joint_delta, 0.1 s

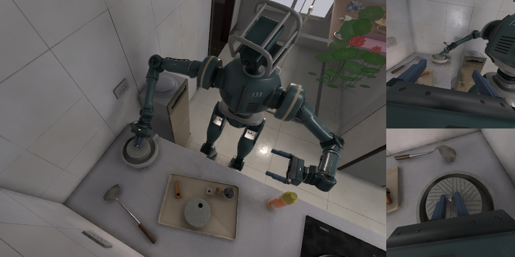R joints 36 84 -67 101 -143 16 50, 497 -457 114, 76 7 -64, 8 -100 0, 22. L joints -7 59 17 115 -36 76 -75, 342 239 353, 6 -100 -7, -99 -5 -11, 110. Torso joints 441. Base. Camera 758 80 1101, -46 -26 -85, -48 88 0

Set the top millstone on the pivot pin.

L497503500500503498497500 B500500500
